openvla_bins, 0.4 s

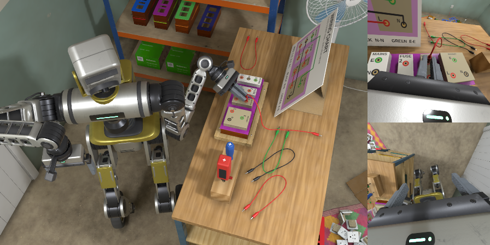R -338 152 1334, 8 56 82, -99 10 2, 110. L 244 -104 1756, 76 64 10, -55 72 -43, 10. Base. Camera 1505, -7 -56 -82

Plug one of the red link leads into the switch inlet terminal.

128 128 128 128 128 128 255 129 132 134 128 129 127 0 128 128 128
